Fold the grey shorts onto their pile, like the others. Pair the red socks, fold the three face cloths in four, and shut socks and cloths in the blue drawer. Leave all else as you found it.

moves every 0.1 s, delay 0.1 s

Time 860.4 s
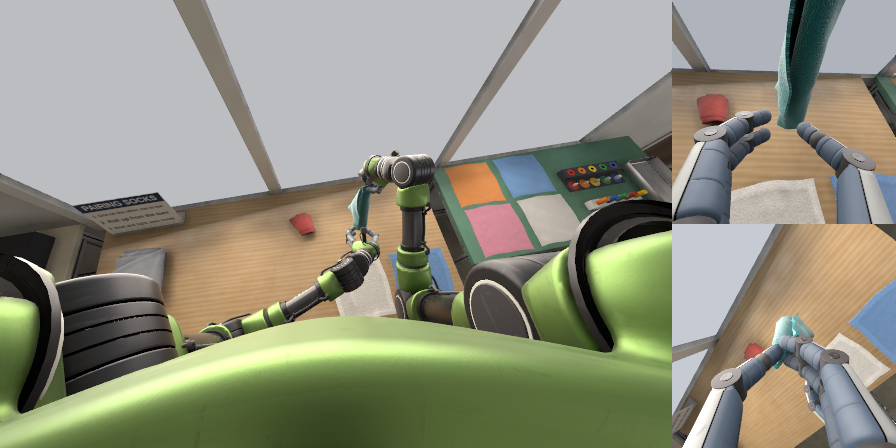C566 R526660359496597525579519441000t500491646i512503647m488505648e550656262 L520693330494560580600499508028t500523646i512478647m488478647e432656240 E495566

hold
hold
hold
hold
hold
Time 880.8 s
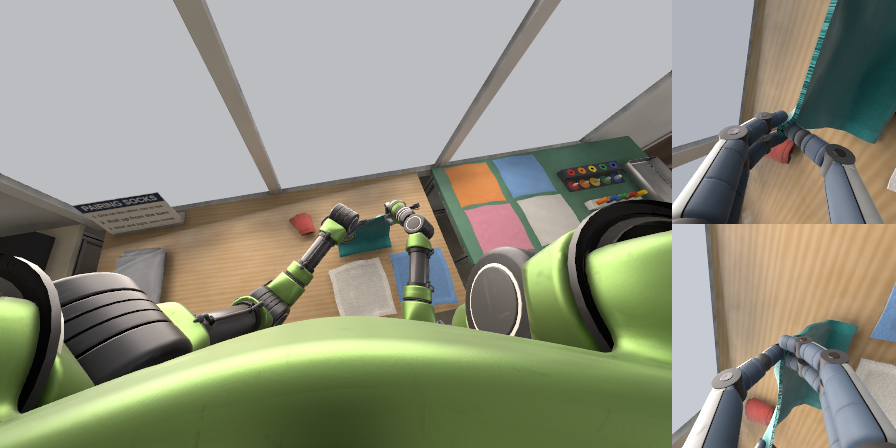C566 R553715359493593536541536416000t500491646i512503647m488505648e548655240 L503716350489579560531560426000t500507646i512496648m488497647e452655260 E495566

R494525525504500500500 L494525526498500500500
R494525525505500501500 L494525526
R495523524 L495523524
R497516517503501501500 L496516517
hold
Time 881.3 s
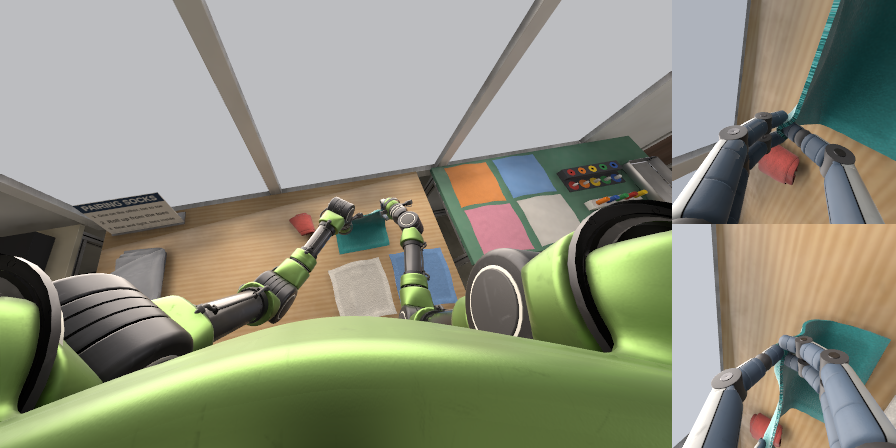C566 R551727370492591542541541419000t500491646i512503647m488505648e551656252 L501727361489581558531558425000t500507646i512496648m488497647e457651271 E495566

R499502502 L498502502
hold
hold
R499499499
hold
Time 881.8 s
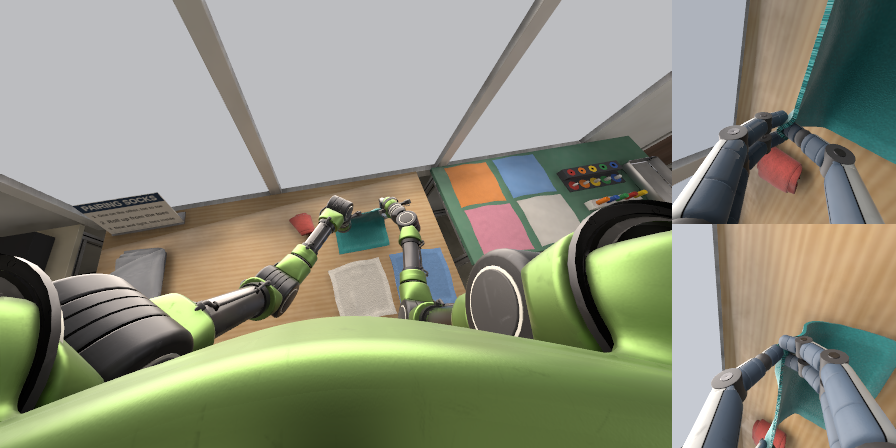C566 R551728372492590543540542419000t500491646i512503647m488505648e551656253 L500728363489580558531558425000t500507646i512496648m488497647e457651272 E495566

hold
hold
R501501491502500500500 L501502491
R502504483504499500500 L503504484501500500500
R504506476505499500500 L503506477502500500500
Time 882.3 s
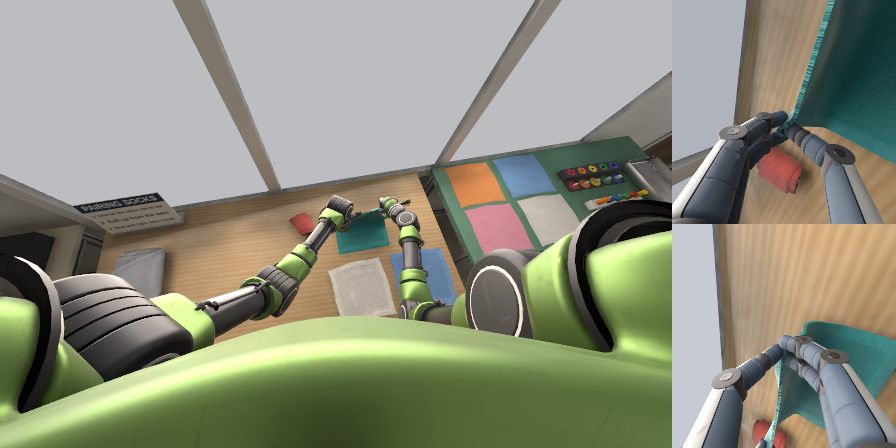C566 R550728372492590543540542419000t500491646i512503647m488505648e551656252 L500728362489581558531558425000t500507646i512496648m488497647e457651271 E495566

R504508474506500500500 L504506475503500500500
R505512473506500501500 L504511473504500500500
R504517472507500501500 L504517472504500500500
R505521470507500501500 L504521471504500501500
R505522470508500501500 L504523470504500501500
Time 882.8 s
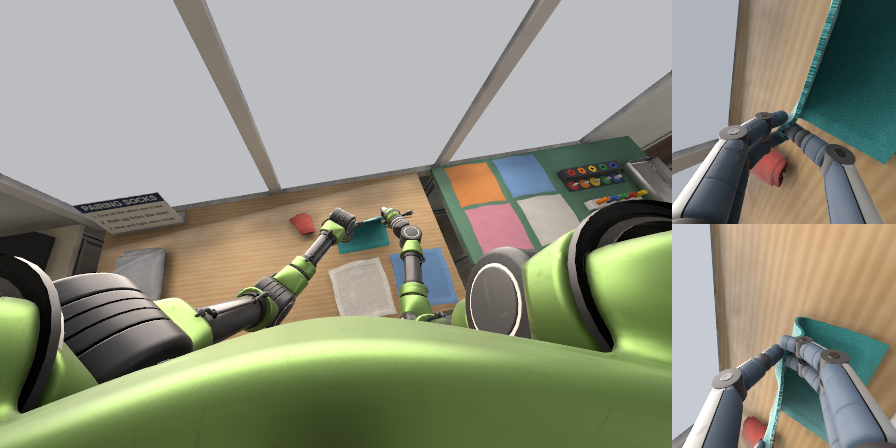C566 R552732362491586549541549423000t500491646i512503647m488505648e549656245 L502732353489578561531561427000t500507646i512496648m488497647e455653265 E495566

R506523470507500501500 L504522470504501501500
R506522471507500501500 L504523469504501500500
R505523471507500501500 L504523470504500500500
R505522471506500501500 L504523471503500500500
R504519474505501501500 L504520475
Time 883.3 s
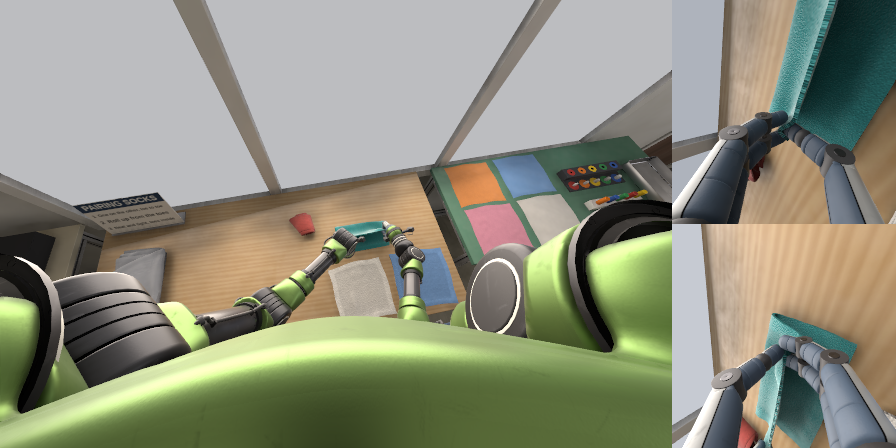C566 R554742351489581558540557428000t500491646i512503647m488505648e546655240 L504742342488575566530566431000t500507646i512496648m488497647e452655258 E495566

R504516478504501501500 L503517478502500500500
R503515480504500500500 L503514480
R503513482503500500500 L502513481
R502509487 L502509487501501500500
R501504493501500500500
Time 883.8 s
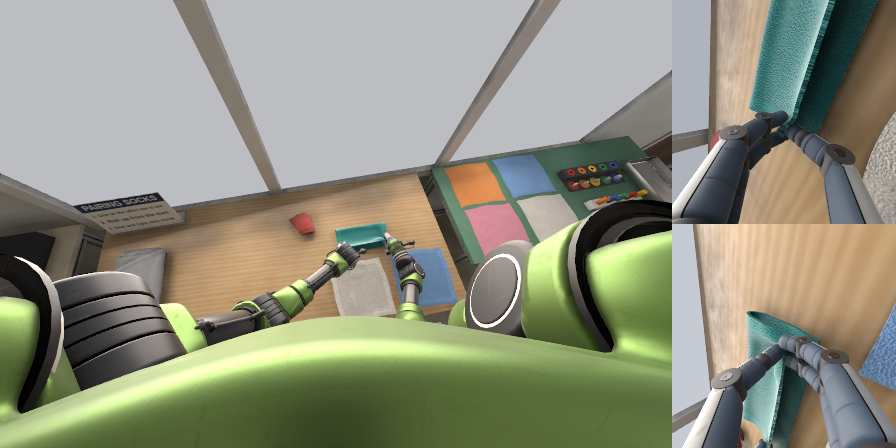C566 R556749341489577563539562432000t500491646i512503647m488505648e544655240 L506749332488573568530568433000t500507646i512496648m488497647e451655255 E495566

hold
L500500499500500500500
hold
hold
R500500500499500500500t500517491i500489494m500486493 L499499497t500484492i500513493m500512494
R501500499t500507495i500498497m500496496 L499498495499499500500t500494496i500504497m500502497
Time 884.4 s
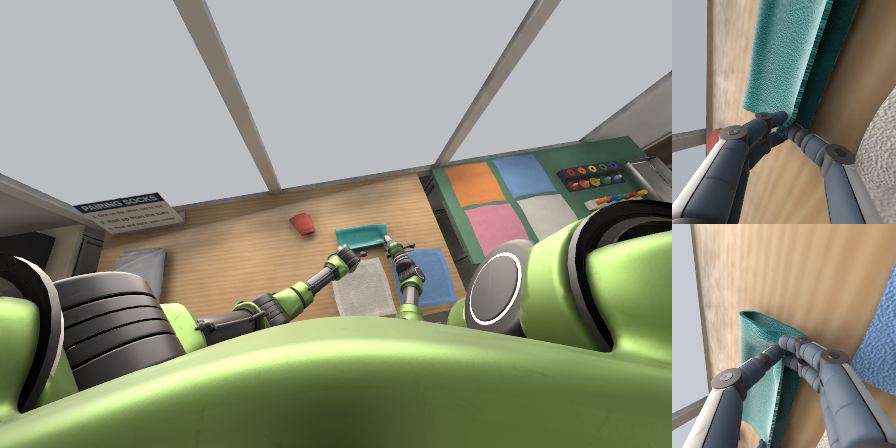C566 R556750340489577563539562432000t500491646i512503647m488505648e544655240 L506750331488572568530568433000t500507646i512496648m488497647e451655255 E495566

R501499499498500501500t500496498i500509499m500507498 L499498494498499500500t500505499i500493499m500492499
R501499497t500492499i500512500m500510499 L500498495497500500500t500510500i500489499m500488500
R501498497498500500500t500491500i500512501m500511500 L499499496497500500500t500511500i500489499m500488500
R501499495t500494501 L500499496497500499500t500507500i500493500
R501498492497500499500t500498501i500503501m500503501 L500498492496500499500t500502500i500497500m500497500
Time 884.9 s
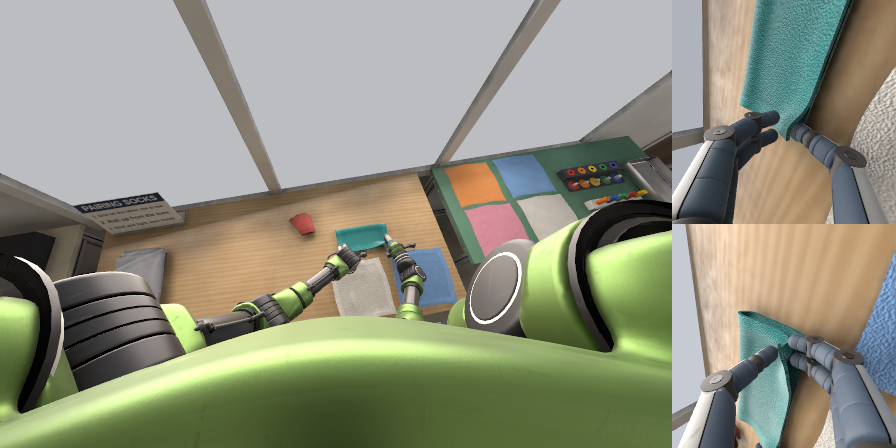C566 R557750340488578561539561430014t500484645i512515646m488515646e544655240 L506750330488574566530566431014t500516645i512485646m488485646e451655254 E495566

R502498487496500499500 L501498488496500499500m500500501
R503497483495500499500t500504498i500496499m500497499 L501497485495500499500
R504498481495501499500t500501500i500499500m500499500 L501498483495500499500i500501500m500501500
R504497481495500499500 L501497483495500499500
R504496481495500499500 L501497483495500499500
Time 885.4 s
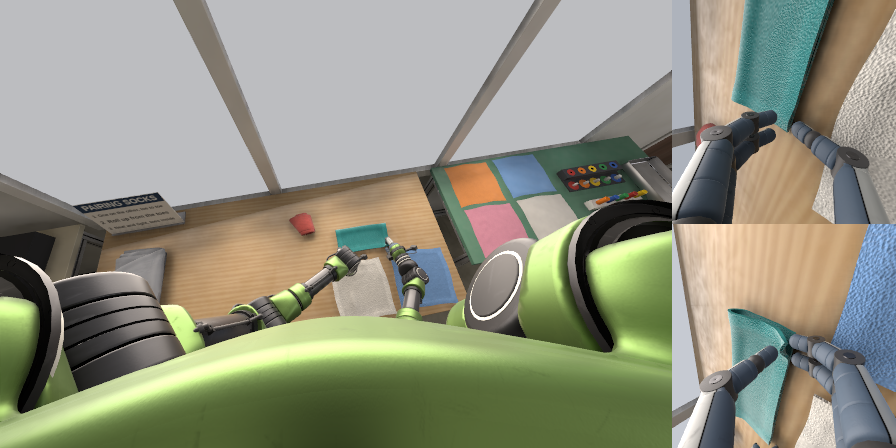C566 R558749334490582556539555427015t500484645i512515647m488516646e540654236 L506749324489579560531560426016t500517645i512484646m488484647e449656253 E495566

R506490482493500499500 L500490482494500499500
R507485482491500498500 L499485481493500499500
R506485487 L498485485494500499500
hold
hold
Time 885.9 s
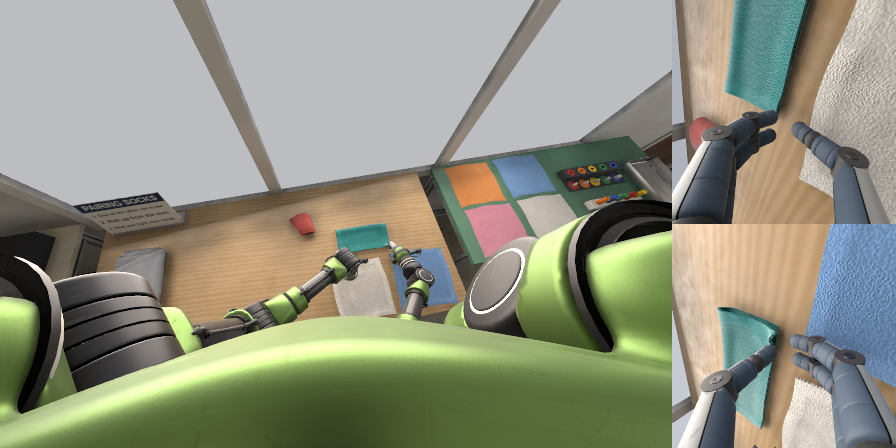C566 R561745328491587549540548422015t500483646i512515647m488516647e535652231 L506745318490583554532554422015t500517645i512485646m488485646e446656250 E495566

R500499499499500500500
hold
hold
hold
R499497503499494499500t500492500i500508500m500508500 L493495494500499499500
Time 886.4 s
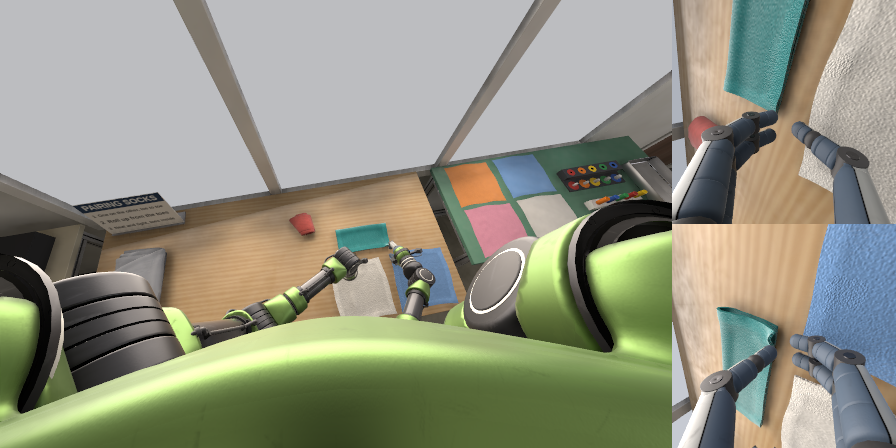C566 R561745328491587548540547421015t500483646i512515647m488516647e534652230 L506745318490584553532554422015t500517645i512485646m488485646e446656249 E495566

R499495507497487497500t500485500i500515500m500514500 L487491489499498498500
R499492510496481496500t500487500 L481488485498498498500
R498492511495479495500 L479487484498498498500
R498492511495479495500 L479486484498497498500
R498493511495479495500 L478487484498497498500
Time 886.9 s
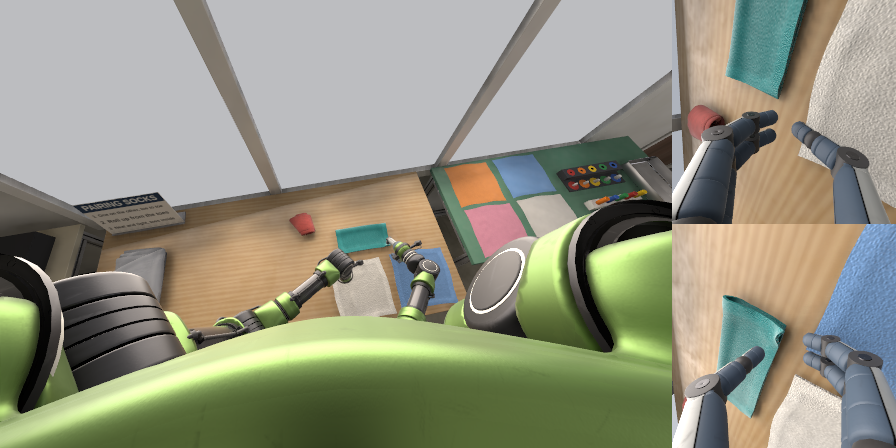C566 R560743331486590542557542429043t500469646i512529647m488529647e537653234 L501741313491585552535551421015t500517645i512485646m488485646e440656245 E495566

R498492511495479496500 L477488484498496498500
R498492511495479496500 L476490485497496498500
R498494512495479496500 L475492486497496497500
R498497513495479495500 L474494488496495497500
R497500514495479495500 L473496488496495497500
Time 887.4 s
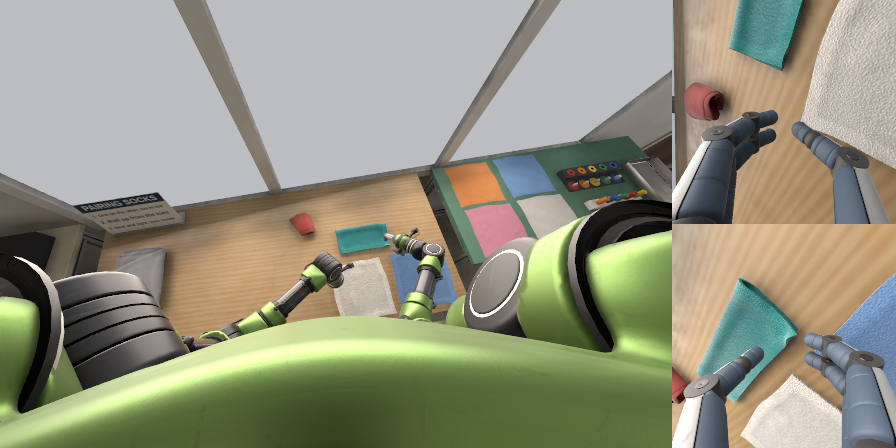C566 R559740336481594530580532449044t500469646i512530647m488530647e545656244 L490737307492588547541546422015t500517645i512485646m488485646e431655235 E495566

R496502514495479495500 L473497488496495497500
R495503515495479496500 L473498488496495497500
R495503515495479496500 L473498488496494497500
R495503515495479496500 L472498489496494497500
R496503515495479495500 L472497489496494497500
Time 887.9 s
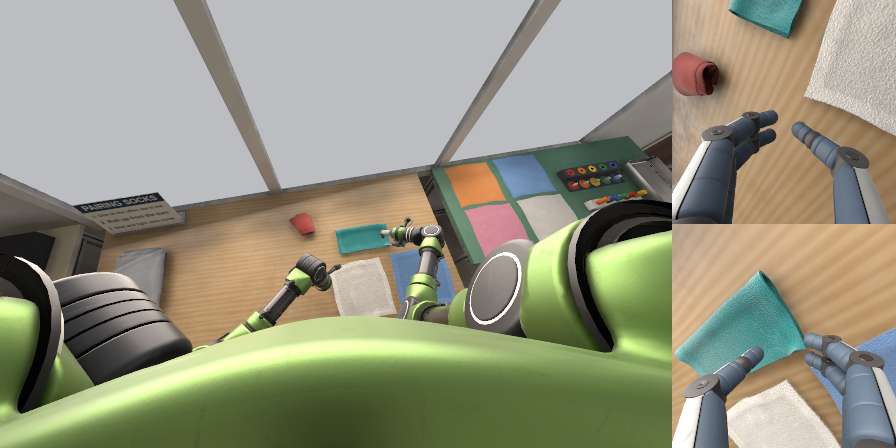C566 R558742341481596518592524470044t500469646i512530647m488530647e550656253 L481736303492591542548540422015t500517645i512485646m488485646e428654228 E495566

R496503515495479495500 L472497488496495497500
R496504516495479495500 L473498488495495497500
R495505515495479496500 L473498488496495497500
R495507515495480496500 L473498488496495497500
R496515515495480496500 L473497489496495497500
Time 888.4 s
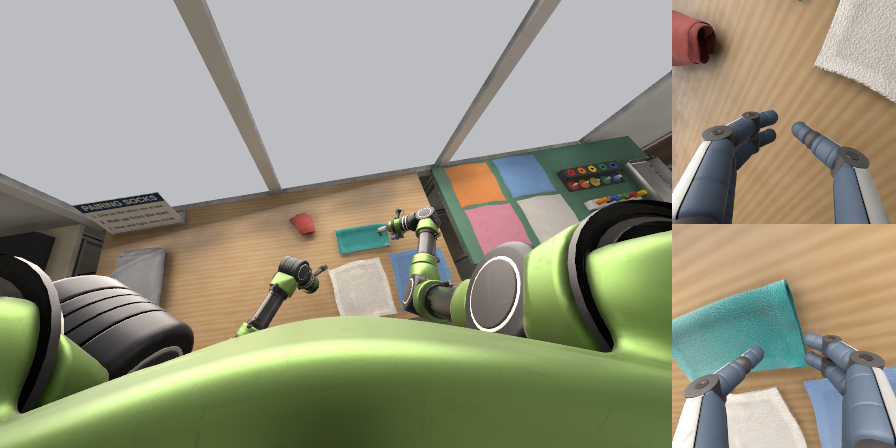C566 R556744347483598506599517497044t500469646i512530647m488530647e556655268 L469735298493593535556533424015t500517645i512485646m488485646e428652219 E495566

R497522514495480495500 L474497489496495497500
R498519510 L481498492497496498500
R498511505498492498500
hold
hold
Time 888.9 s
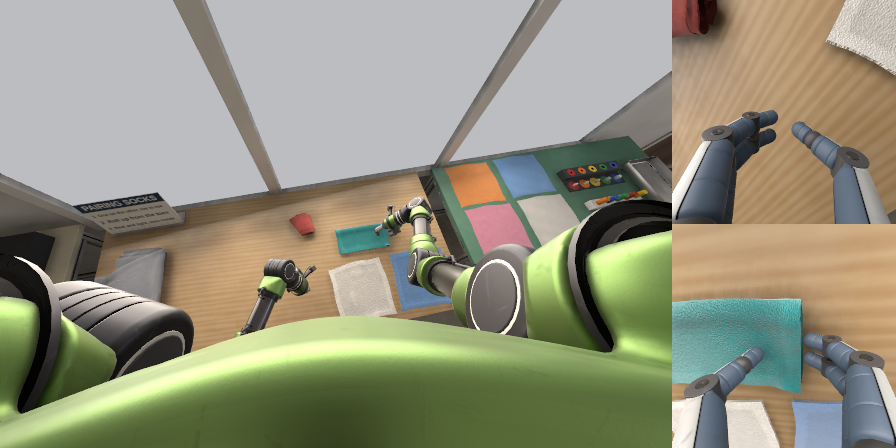C566 R555750352488599498598512517044t500469646i512530647m488530647e560651285 L461735295495595531561527426015t500517645i512485646m488485646e432650212 E495566

hold
hold
R500502499500500499500
R500504499501499498500
R500506500501499497500
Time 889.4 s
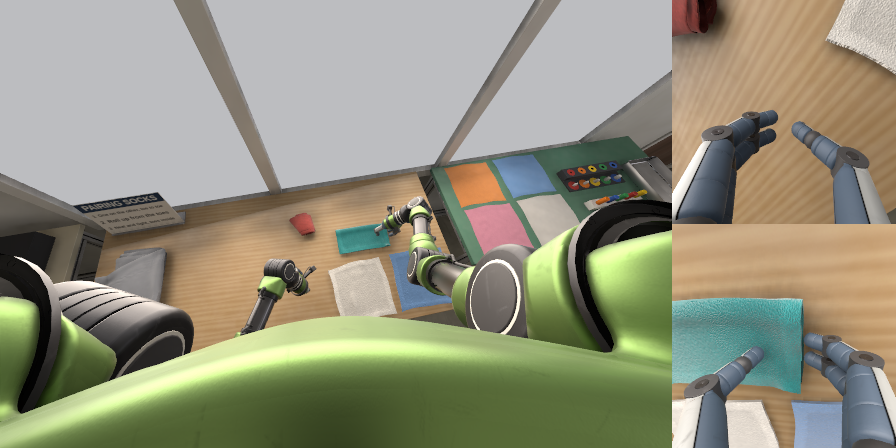C566 R555751352488599498598512517044t500469646i512530647m488530647e560651286 L461735295495595531561527426015t500517645i512485646m488485646e432650212 E495566

R499505499501499497500
R499504499
hold
hold
hold
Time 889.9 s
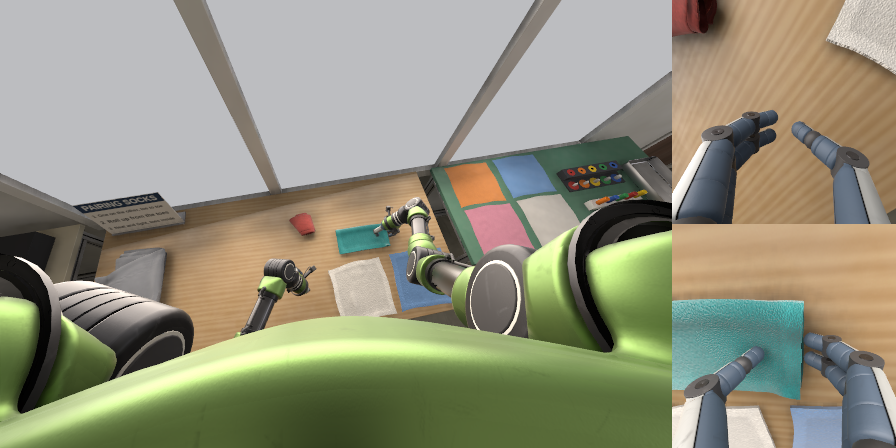C566 R555753352491600499598509518044t500469646i512530647m488530647e559650287 L461735295495595531561527426015t500517645i512485646m488485646e432650212 E495566

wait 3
R500500499
R500501499
hold
Rt500499499
R500502499
hold
R499501499
hold
R499501499500500500500
Rt500500501m500501500
Rt500501500i500498500m500499500
Rt500505499i500496499m500496499
Rt500507499i500494499m500494499
Rt500505499
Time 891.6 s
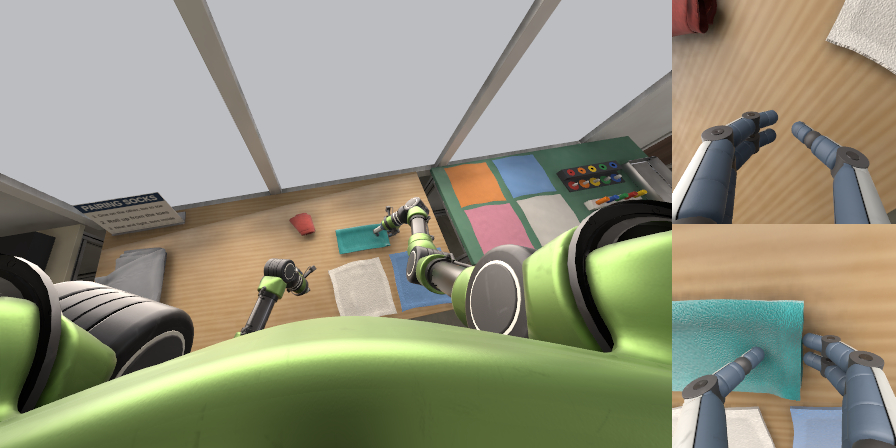C566 R555753352492600498598509518038t500472644i512527646m488527646e559650287 L461735295495595531561527426015t500517645i512485646m488485646e432650212 E495566

Rt500503500
Rt500504500i500497500m500497500
R499500499t500509498i500493499m500493499
R498501498t500514496i500489498m500489498
R497501498t500513496i500490497m500490497
R497500498t500510497i500491498m500491498
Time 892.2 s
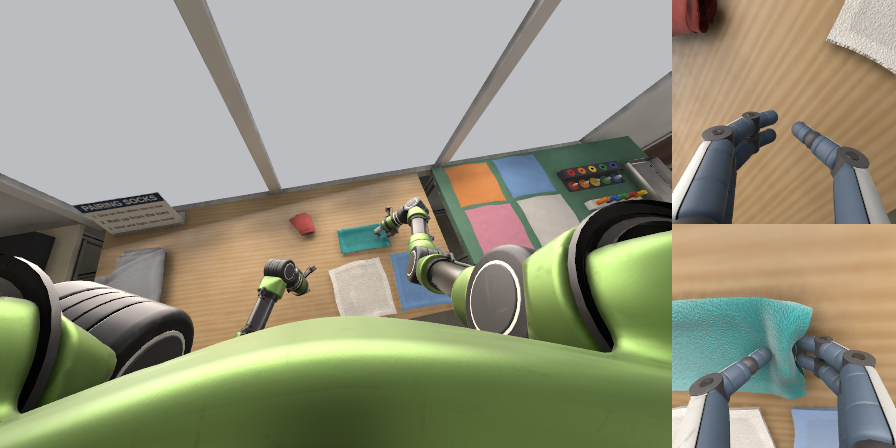C566 R555753352491600498598509518017t500483642i512517644m488517644e559650287 L461735295495595531561527426015t500517645i512485646m488485646e432650212 E495566

R496500499t500507499i500493499m500493499
R496500499t500506499i500494499m500494499
R496501498t500506499i500494499m500494499
R496501498t500507498i500493498m500493498
R496501498
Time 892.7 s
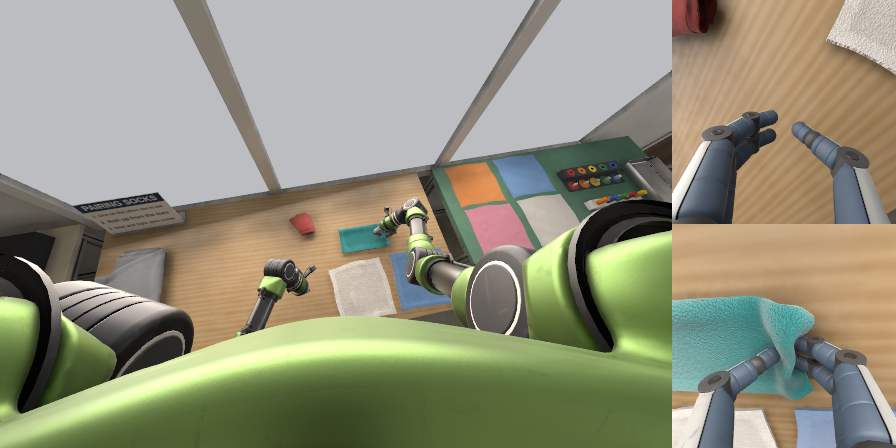C566 R553753352491600499598509518008t500488641i512512644m488513644e559651286 L461735295495595531561527426015t500517645i512485646m488485646e432650212 E495566

R495501498t500507498i500493498m500492498
R495502498
R495501497t500507498i500493498
R495501497t500508497m500491497
R495502497i500492498
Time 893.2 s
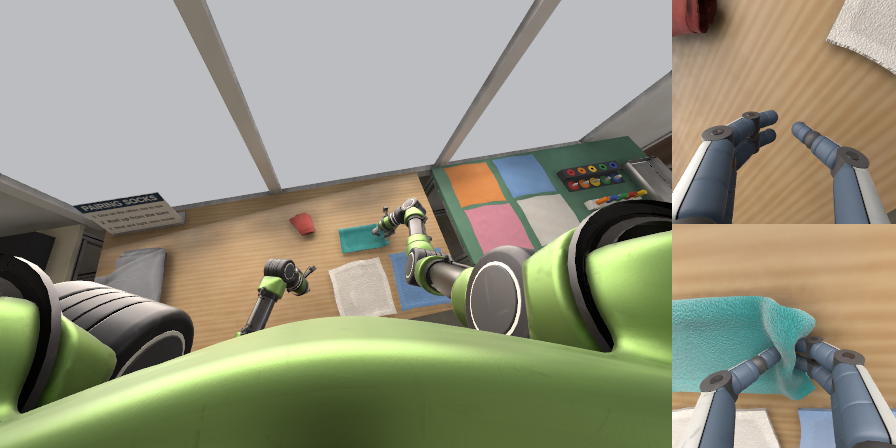C566 R552753352492600499598509518007t500489642i512511644m488513645e558651286 L461735295495595531561527426015t500517645i512485646m488485646e432650212 E495566

R496501498
R496501498
hold
hold
Rm500490497
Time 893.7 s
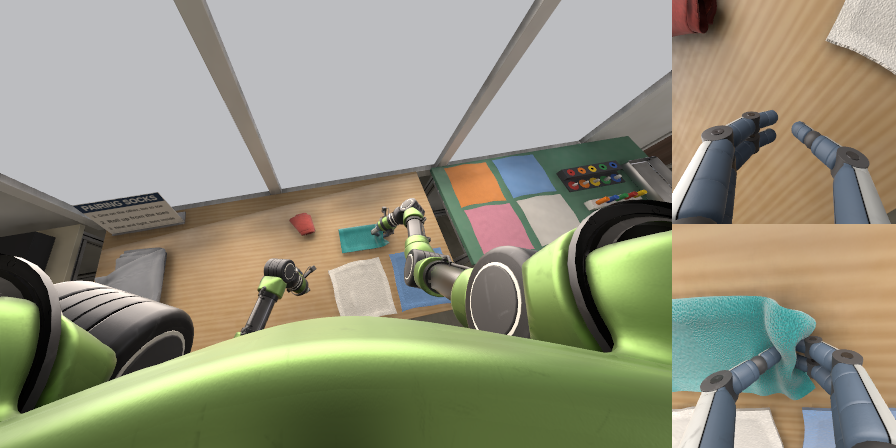C566 R551753351492600499598509518006t500489642i512511645m488513645e558651285 L461735295495595531561527426015t500517645i512485646m488485646e432650212 E495566

hold
hold
R497494498500501498500t500508497
R494488497501501496500
R489483496501501493500t500509497i500492497
R486481495502500491500
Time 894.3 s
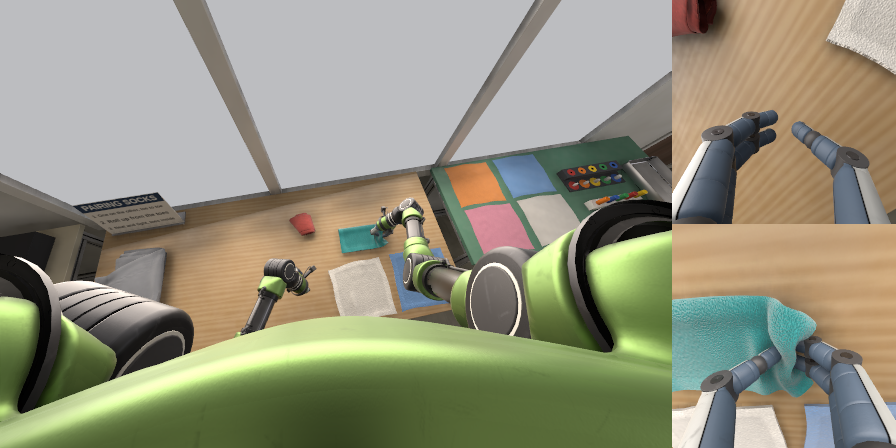C566 R550751350494600499598506517005t500489642i512510645m488511645e557652282 L461735295495595531561527426015t500517645i512485646m488485646e432650212 E495566

R484481495502500490500m500491497
R483481495502500490500t500509497
R480481496502500490500i500491497
R477482495502500490500m500490496
R474483495502500490500
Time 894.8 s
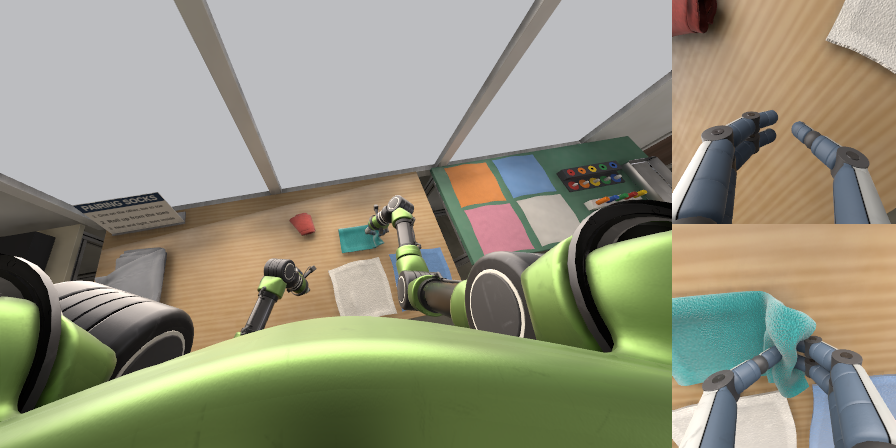C566 R542743349509600501598490517004t500490642i512511646m488511646e552655271 L461735295495595531561527426015t500517645i512485646m488485646e432650212 E495566

R473483495502500490500t500509496i500490496
R473483494502500490500
R475484494502500491500
R482489495502500494500
hold
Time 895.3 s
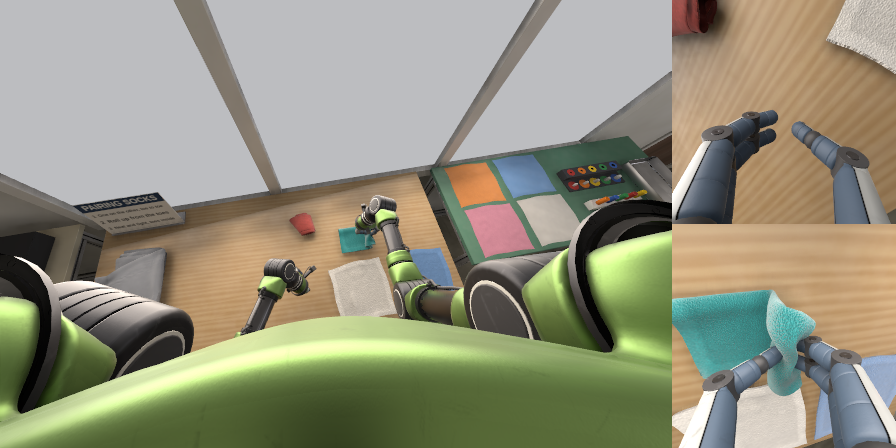C566 R533737348522598504596478517004t500490642i512511646m488511646e550656266 L462735295495595531561527426015t500517645i512485646m488485646e432650212 E495566

R497497499
hold
hold
hold
hold
R500500499500500499500
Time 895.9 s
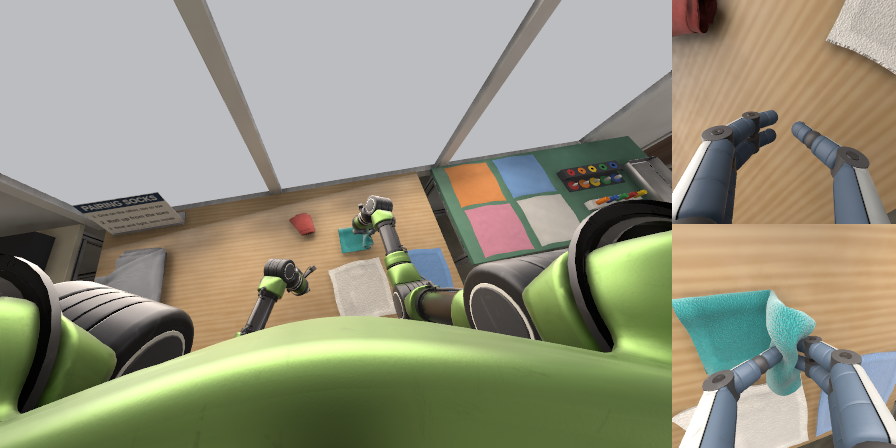C566 R532736347523597505596476517004t500490642i512511646m488511646e549656265 L461735295495595531561527426015t500517645i512485646m488485646e432650212 E495566

R501500499
hold
hold
hold
R490504498501500495500
R480509496502500489500
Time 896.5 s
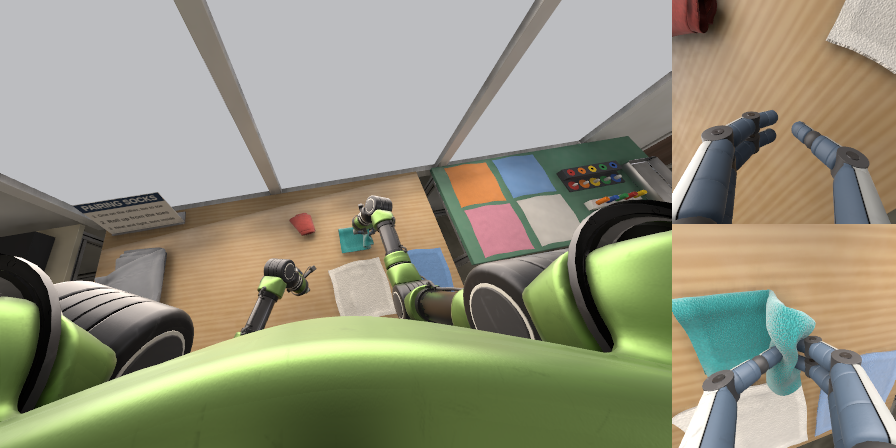C566 R531737347525597505595475517004t500490642i512511646m488511646e549656266 L461735295495595531561527426015t500517645i512485646m488485646e432650212 E495566

R471513495503500484500
R468514494503500482500t500509497
R469517494503500482500
R470519495503500482500
R471522495503500482500
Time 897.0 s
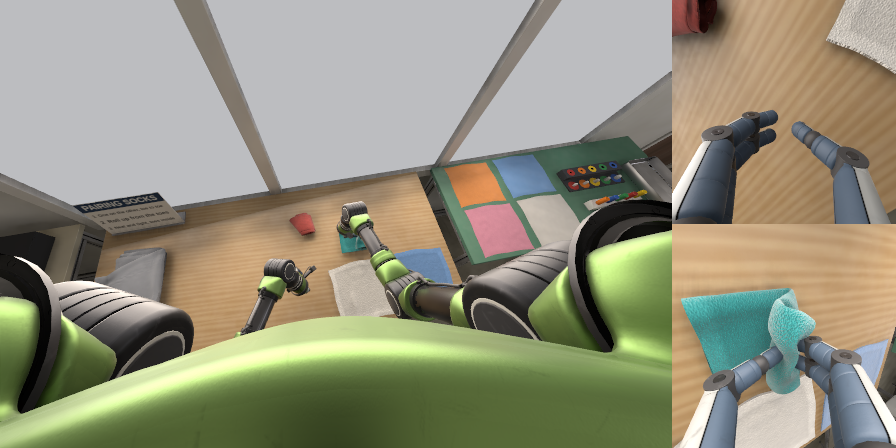C566 R520743346547588508586452515004t500491642i512511646m488511646e544655271 L462735295495595531561527426015t500517645i512485646m488485646e432650212 E495566

R473521495503500483500m500489495
R480515496503500488500i500489495
hold
hold
hold
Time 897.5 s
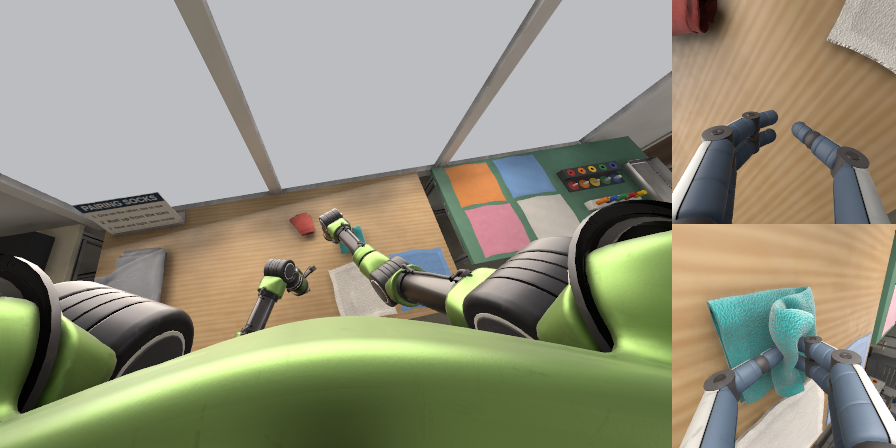C566 R514748344561579510578438514004t500491642i512511646m488511646e536652278 L462735295495595531561527426015t500517645i512485646m488485646e433650212 E495566

hold
hold
R503498500499500503500t500506497i500491496m500491496
R504497500499499507500t500496501i500501499m500501499
R506496500498499510500t500484503i500512500m500512500
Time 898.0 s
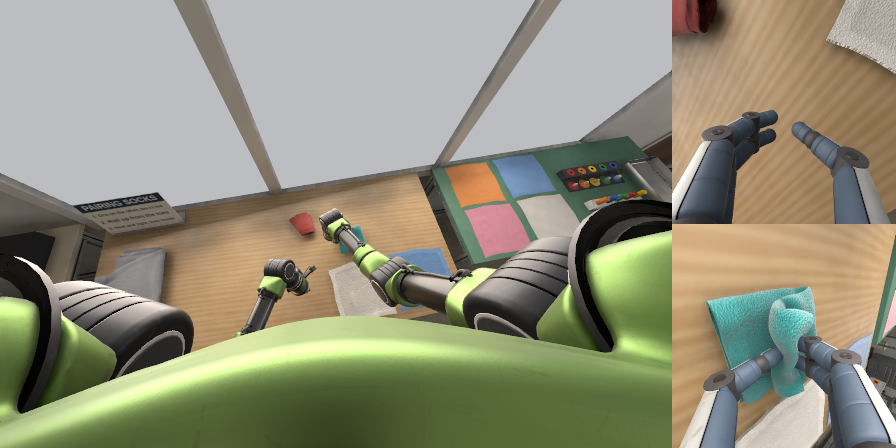C566 R513748345559580510579440514004t500490642i512512646m488512646e536652278 L462735295495595531561527426015t500517645i512485646m488485646e432650212 E495566

R507496500498499511500t500481503i500516500m500516500
R507495500498500511500t500483502i500515501m500515501
R507495500498500510500t500492501i500508501m500508501
R507495500498500510500t500498500
R506496501499500510500
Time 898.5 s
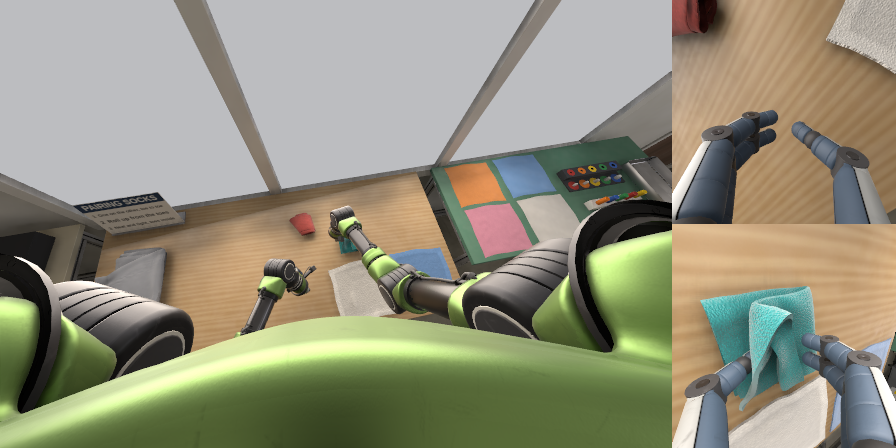C566 R516747345546589508587454516041t500470646i512528647m488528647e542654273 L461735295495595531561527426015t500517645i512485646m488485646e432650212 E495566

R505497500
R502498500500500504500
hold
hold
hold
R502501498499500507500
